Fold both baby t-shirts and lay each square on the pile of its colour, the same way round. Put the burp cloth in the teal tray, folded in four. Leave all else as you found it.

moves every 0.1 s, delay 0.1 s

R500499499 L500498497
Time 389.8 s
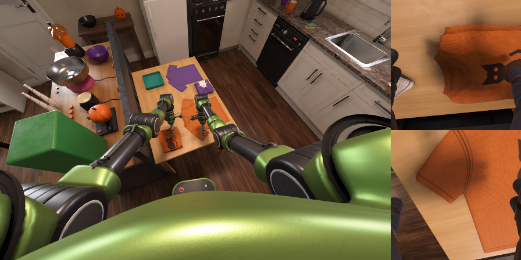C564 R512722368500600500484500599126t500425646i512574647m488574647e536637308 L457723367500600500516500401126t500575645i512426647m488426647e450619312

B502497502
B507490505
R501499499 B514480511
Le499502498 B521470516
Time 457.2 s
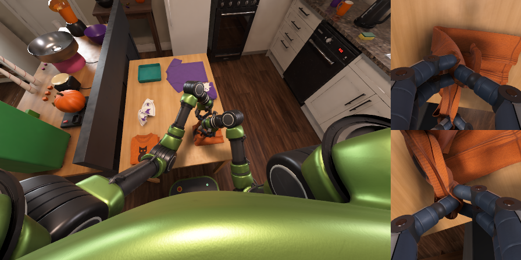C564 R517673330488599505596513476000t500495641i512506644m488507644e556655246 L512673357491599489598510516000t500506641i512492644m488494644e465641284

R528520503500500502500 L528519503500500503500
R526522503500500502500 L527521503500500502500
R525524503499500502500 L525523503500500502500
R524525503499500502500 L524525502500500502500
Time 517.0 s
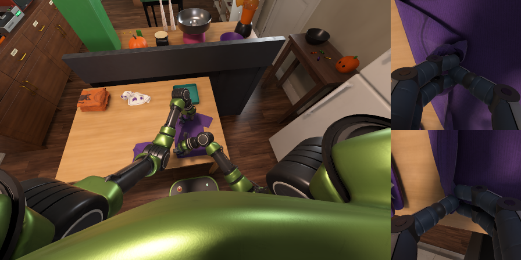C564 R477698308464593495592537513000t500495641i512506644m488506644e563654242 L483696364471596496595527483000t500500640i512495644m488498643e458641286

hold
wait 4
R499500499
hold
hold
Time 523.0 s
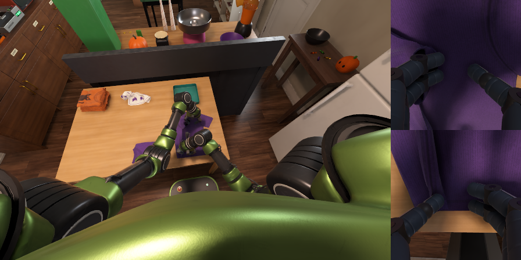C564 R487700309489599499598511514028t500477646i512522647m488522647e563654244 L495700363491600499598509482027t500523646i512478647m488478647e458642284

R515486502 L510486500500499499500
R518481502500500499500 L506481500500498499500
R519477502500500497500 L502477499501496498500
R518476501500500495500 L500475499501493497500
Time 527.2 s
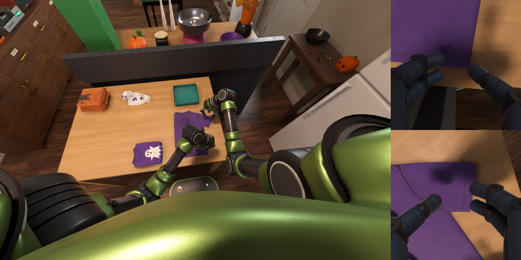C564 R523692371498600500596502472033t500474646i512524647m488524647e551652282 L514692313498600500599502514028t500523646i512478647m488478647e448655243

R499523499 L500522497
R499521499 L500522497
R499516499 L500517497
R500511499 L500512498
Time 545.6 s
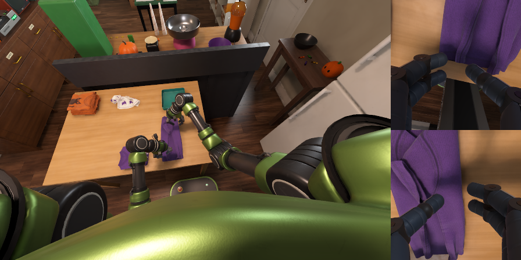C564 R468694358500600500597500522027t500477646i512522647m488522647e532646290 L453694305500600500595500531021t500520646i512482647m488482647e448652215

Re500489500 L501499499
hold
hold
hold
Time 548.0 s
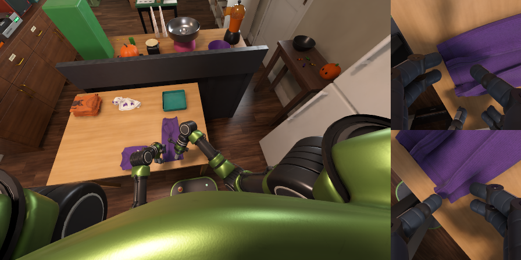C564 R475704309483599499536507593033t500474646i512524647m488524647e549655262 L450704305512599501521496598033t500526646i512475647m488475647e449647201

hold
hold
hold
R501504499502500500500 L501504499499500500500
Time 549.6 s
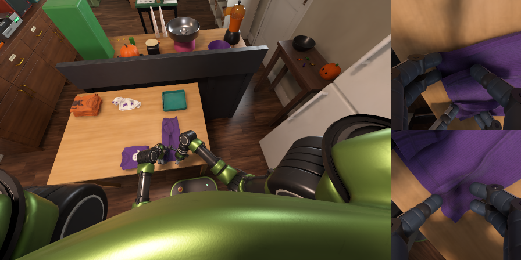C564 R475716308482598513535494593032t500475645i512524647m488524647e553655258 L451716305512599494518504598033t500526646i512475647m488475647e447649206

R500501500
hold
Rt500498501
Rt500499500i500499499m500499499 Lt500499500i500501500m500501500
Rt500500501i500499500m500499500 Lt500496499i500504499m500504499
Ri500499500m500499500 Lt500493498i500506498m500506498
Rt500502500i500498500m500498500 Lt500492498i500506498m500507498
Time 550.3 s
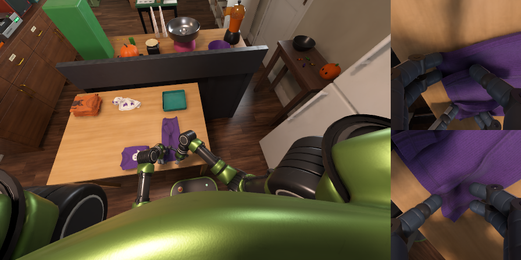C564 R475716308483598513535494594031t500475645i512524647m488523647e553655258 L451716305512599494518504598030t500524645i512477646m488477647e447649206

Rt500506499i500495499m500495499 L500501499t500495499i500504499m500504499
Ri500495499m500495499 Lt500498500i500501500
Rt500506499i500495499m500495499 Li500501500
Rt500505499i500495499m500495499
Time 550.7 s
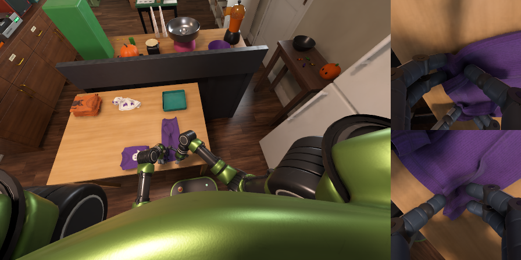C564 R475716308483598513535494594022t500480644i512520646m488519646e553655258 L451716305512599494518504598020t500519644i512481645m488482645e447649206

Rt500505499i500495499m500495499 Lt500498500i500502500m500501500
Rt500504499m500495499 Lt500494498i500505499m500505499
Rt500505499i500496499m500496499 Lt500488496i500509498m500509498
Rt500506498i500495499m500495499 Lt500483493i500514496m500514496
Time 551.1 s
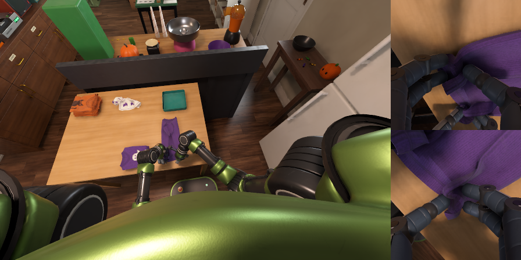C564 R475716308483598513535494594013t500485643i512515645m488514645e553655258 L451716305512599494518504598014t500516643i512484645m488484645e447649206

Rt500507498i500494499m500494499 Lt500484493i500514495m500514495
Rt500508497i500492498m500493498 Lt500489495
Rt500509496i500491497m500492497 Lt500492498i500507498m500508498
Rt500508497m500493498 Lt500493498
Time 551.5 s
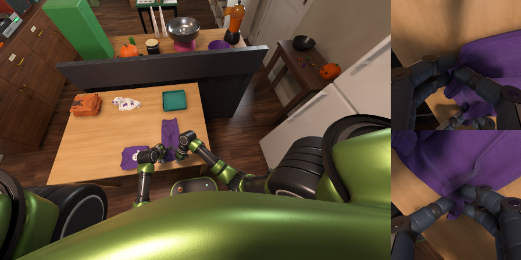C564 R475716308483598513535494594001t500491642i512510644m488508644e553655258 L451716305511599494518504598000t500506640i512492643m488491644e447649206

Rt500509496i500491497m500492497 Lt500490496i500509497m500510496
Rt500512494i500488495m500490496 Lt500488494i500511496m500513495
Rt500516492i500486494m500487494 Lt500485493i500513495m500514494
Rt500519490i500483492m500485493 Lt500484492i500514494m500516493
Rt500519489i500483492m500485493 Lt500482490i500515493m500517492
Rt500519489i500482492m500484493 Lt500481489i500517492m500518491
hold
Rt500520489 Lm500518491
Rm500484492
hold
Ri500482491
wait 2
R501494500 L500493500501501500500
R501487502501500501500 L500486501502502500500
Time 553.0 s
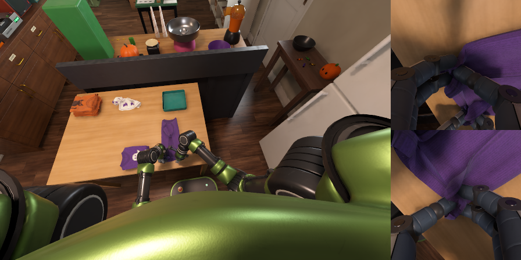C564 R475716308483598513535494594000t500493641i512508644m488506644e553655258 L451716305511599494519504598000t500506641i512493644m488492644e447649206

R500477504502500502500 L499477504504503501500
R500471507502500502500 L499472507504503500500m500518491
R499469511503501503500 L498469511503503500500
R498469516503501503500 L497469515501503499500
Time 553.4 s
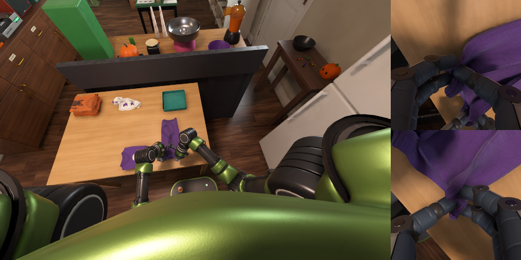C564 R475708310481597515535493593000t500493641i512508644m488506644e553655257 L451709307511599498522500598000t500506641i512493644m488492644e448649205

R497472520503501503500 L496471519501503499500
R497473522503501503500 L495473523500503499500
R497476524503501503500 L495475525500503499500
R496477525503501503500 L495477526
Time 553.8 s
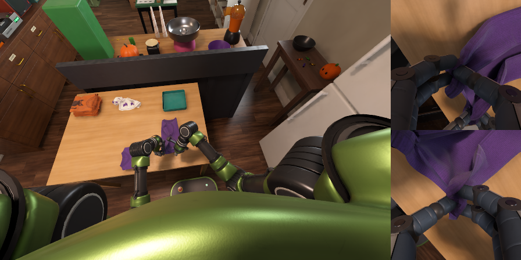C564 R473698318477595519537491593000t500493641i512508644m488506644e550655261 L449698315512599498526499597000t500506641i512493644m488492644e448652214

R496479527503500502500 L495479527
R496481528503500502500 L495480528
R495483529504500502500 L495482529
R495484529503501502500 L495484530
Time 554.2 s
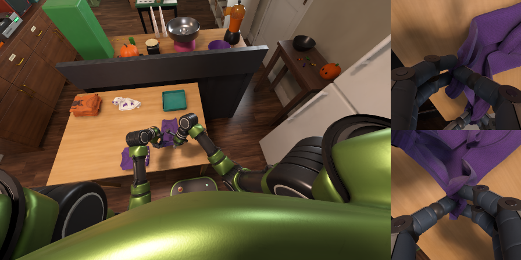C564 R471691328474594522537488592000t500493641i512508644m488506644e546654266 L447691325512599498526499596000t500506641i512493644m488492644e447654225

R496486528503501501500 L495486529499500500500
R496488527 L495488527
R497492523502501500500 L496491522
R497494517 L498494516
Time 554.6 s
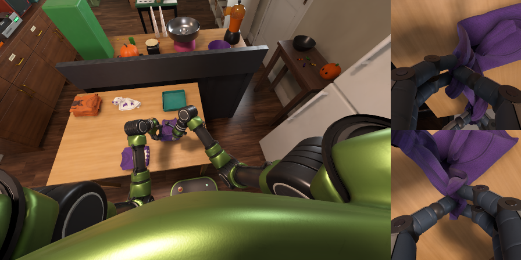C564 R470687336474593525538487591000t500493641i512508644m488506644e543653271 L445687333513599497526500596000t500506641i512493644m488492644e446655235

L499497509
R500498503501500501500 L500498504
hold
hold
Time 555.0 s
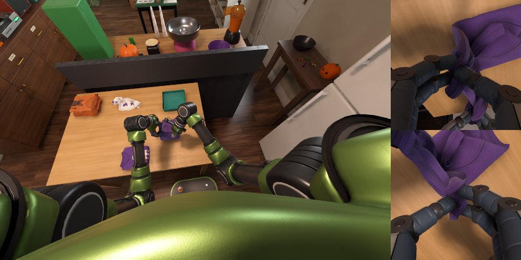C564 R469686340473593526539486591000t500493641i512508644m488506644e541653274 L445686337513599497526500596000t500506641i512493644m488492644e445655240

hold
hold
R499501505 L499501505499500500500
R498502512499500500500 L498502512498500500500
R497504521498499499500 L497505521497500500500
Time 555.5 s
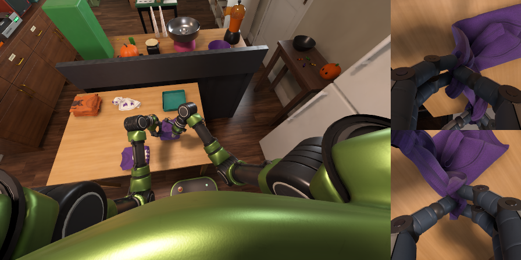C564 R469686341473593526539486591000t500493641i512508644m488506644e540652276 L444686338513599496526501596000t500506641i512493644m488492644e445655242

R496507526497499499500 L496507527497499500500
R495510529 L495509530497499499500
R496512530498500500500 L495511530496498499500
R496513529498499500500 L495513528496498500500
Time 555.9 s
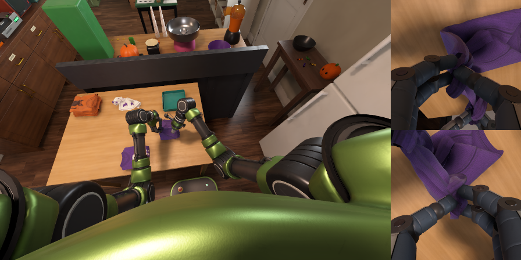C564 R467689350474594523538488592000t500493641i512508644m488506644e536649284 L443689347513599492526504597000t500506641i512493644m488492644e443654253

R496514528497499500500 L496514527496498500500
R496516526497499499500 L497517526497498500500
R496518525 L497519525497498500500
R497521524498499499500 L497521523497498500500
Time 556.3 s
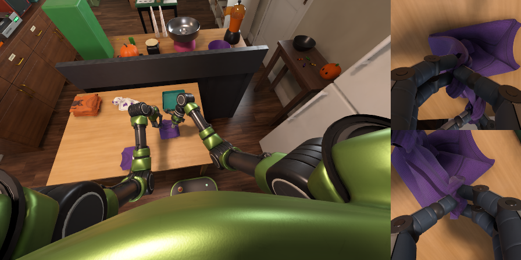C564 R466695360474595519537492593000t500493641i512508644m488506644e531645293 L441695357514598487523509597000t500506641i512493644m488492644e442652263

R497522523498500499500 L496522522497498500500
R497523522498500499500 L497523521497498500500
R497523521498500499500 L497523521496497501500
R497522520 L497522519496497501500
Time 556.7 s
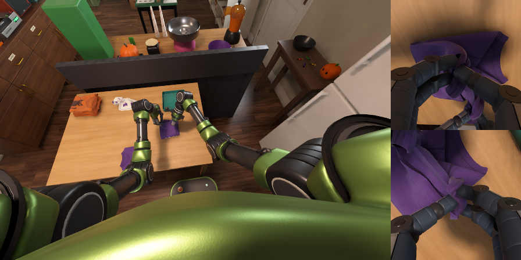C564 R464703368475596516536494593000t500493641i512508644m488506644e527638302 L440703364515597483521514597000t500506641i512493644m488492644e440649272

R498520518499499500500 L497520517496498501500
R498517514 L498517513497498500500t500481489
R499512510 L499512509498499500500
R500506505500500500500 L500507504499499500500
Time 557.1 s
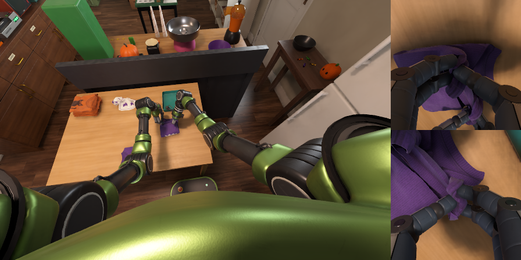C564 R463710374475596514535495593000t500493641i512508644m488506644e524633309 L439710370515597479518519597000t500506641i512493644m488492644e440646279

R501502501
hold
hold
hold
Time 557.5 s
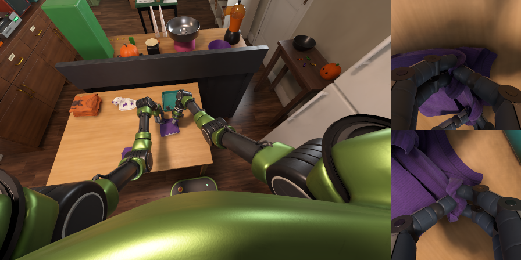C564 R463712375475596514535495593000t500493641i512508644m488506644e523630312 L439711371515596478518520596000t500506641i512493644m488492644e439645281

hold
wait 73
Rt500517491i500484493m500487494 L501500499501500500500t500484491i500514493m500516493
R501500499501501500500t500507497i500493497m500496498 L501500499503500500500t500494498i500505498m500506498
R501500500502501500500t500495503i500503501m500506502 L500500500504499501500t500506503i500496501m500497501
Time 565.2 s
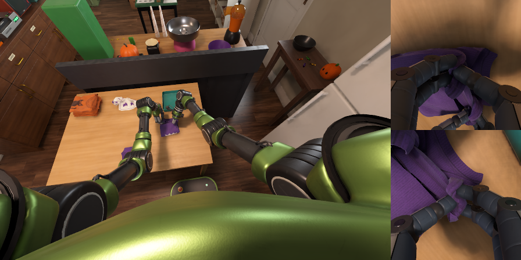C564 R463712375475596515536495593000t500493642i512508645m488506644e523630311 L439712371515597479518518597000t500506641i512493644m488492645e439645280

R501500500503501500500t500490504i500508502m500510503 L500500501505499501500t500511504i500491502m500492502
R501500502t500489504i500508502m500511503 L500500503505499501500t500512504i500490502m500491502
R501500503502500500500t500489503i500508502m500509502 L500500504505500500500t500510502m500492501
R500500504502500500500t500490501i500505500m500505500 L499500505504500500500i500495501
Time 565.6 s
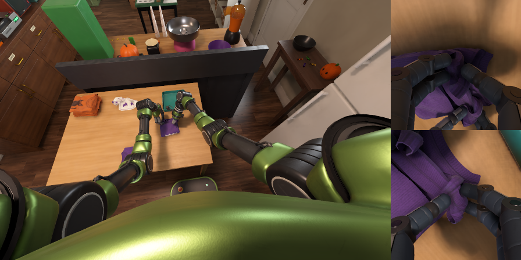C564 R463712376476595517536492593016t500483646i512516647m488516647e523631311 L438712372514598485517513598016t500518646i512484646m488484647e440646278

R500500505503500501500t500491501m500503500 L498500506504500501500i500496500m500496500
R500500506t500493500 L498500506504499501500
R500500506t500495500i500503500m500503500 L498500507t500502500i500497500m500497500
R500499506501501500500 L498500507503499500500
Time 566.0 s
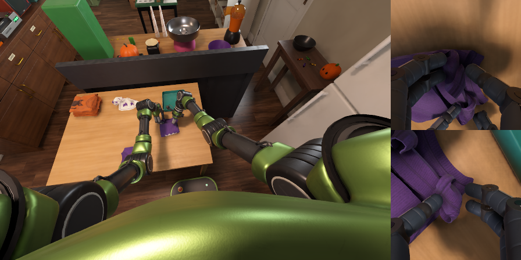C564 R463712379475595520536490593028t500474646i512519646m488519647e523630312 L438712375514598489516509598023t500521646i512480647m488480647e440646278

R500500506501501500500t500499500 L498500508
R501500506t500501500 L498500507502500500500
R501498506 L499498507
R501491505t500503499 L499490506
